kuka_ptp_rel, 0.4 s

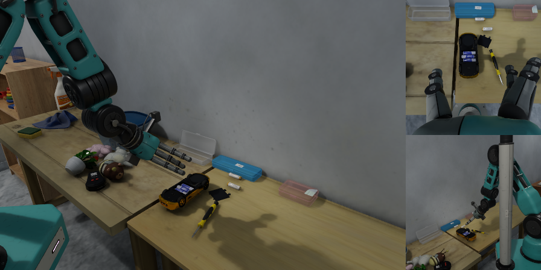R joints -44 31 138 0 -31 85, 362 334 931, 48 47 -74, 75 -66 7, 106, tips 0 -64 122, 19 86 109, 0 62 123, -19 85 110. Camera 452 -389 1318, 2 92 -40, 100 -4 -4

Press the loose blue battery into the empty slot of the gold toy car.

END
